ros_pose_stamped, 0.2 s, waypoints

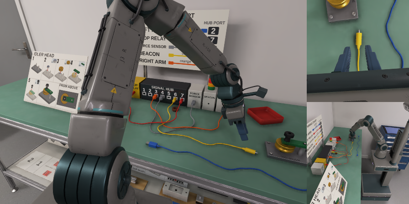R 452 -315 73, -4 -42 -91, -99 10 -1, 29. Base. Camera -127 -187 468, 84 30 -46, 32 -95 -2
pose: {position: {x: 0.4519, y: -0.3154, z: 0.0732}, orientation: {x: 0.653, y: -0.726, z: 0.149, w: 0.158}}
gripper: {position: 0.0286}
base: {forward: 0.0000, left: 0.0000, turn_left: 0.000}

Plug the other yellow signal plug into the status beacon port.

pose: {position: {x: 0.4506, y: -0.3275, z: 0.0722}, orientation: {x: 0.614, y: -0.759, z: 0.140, w: 0.165}}
base: {forward: -0.0001, left: 0.0000, turn_left: 0.000}
